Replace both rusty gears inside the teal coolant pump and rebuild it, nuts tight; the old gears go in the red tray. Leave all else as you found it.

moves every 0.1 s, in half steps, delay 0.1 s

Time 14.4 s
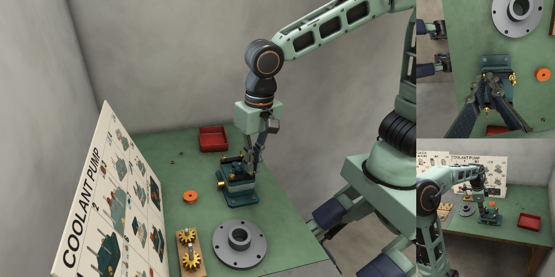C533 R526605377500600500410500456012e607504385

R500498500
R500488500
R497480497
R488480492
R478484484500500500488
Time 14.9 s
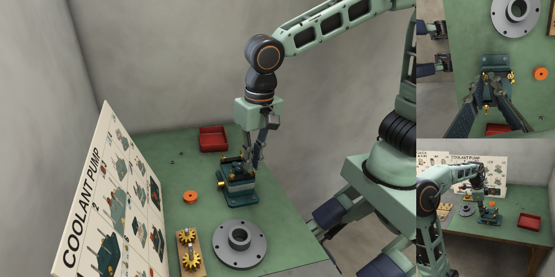C533 R526603377500600500410500456012e608504385

R471492479
R476502479500502500500
R500518477500510500500
R530530477500518500500
R553522494500520500500
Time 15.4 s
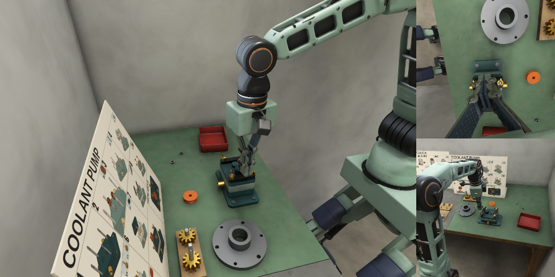C533 R522604371501600500408501461000e603505383

R558506521500520500500
R541498546500522500500
R513500564500522500500
R477500558500522500500
R456498539501522498500
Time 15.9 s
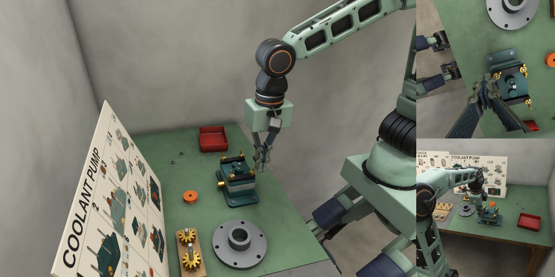C533 R531605380500600500402500480000e613502386

R456484503501522498500
R466470475502522501500
R473476450502522501500
R474496442502522501500
R496518452500522500500
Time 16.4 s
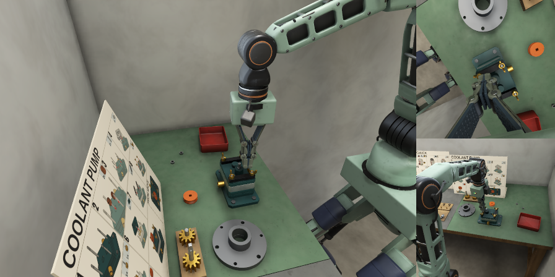C533 R522601377501600500400501499000e605505384

R528530470499520502500
R553522496499520502500
R559506519499522502500
R541498545498522499500
R514498560499520497500
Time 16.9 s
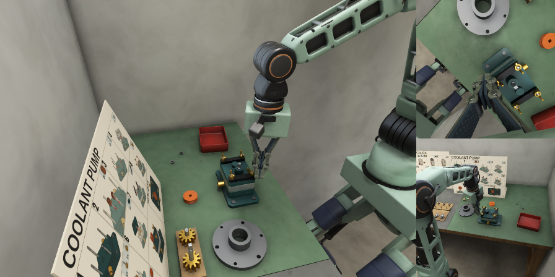C533 R531605373500600500402500521000e610503384

R479502558501522498500
R455498537500522500500
R456484505502522501500
R469470474502522501500
R472476447500522500500
